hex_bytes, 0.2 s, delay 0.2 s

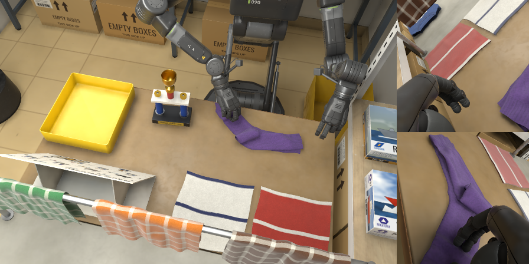R 140 1155 824, 1 100 -2, 54 -2 -84, 21, tips 15 28 124, 24 64 125, 6 64 125, -10 40 65, -21 40 58. L 452 1046 690, 0 100 0, 41 0 91, 44, tips 15 -17 125, 24 -76 125, 6 -76 125, -10 -40 66, -21 -39 59. Base. Camera 1173, 1 84 54, 100 -1 0

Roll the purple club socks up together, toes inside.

80277879F7A081B7E9AE27FF7D27FE80084F80080084B80A8017FD80E80080080080080080080080080088F800800800800800800800800800800800800800800800800800800
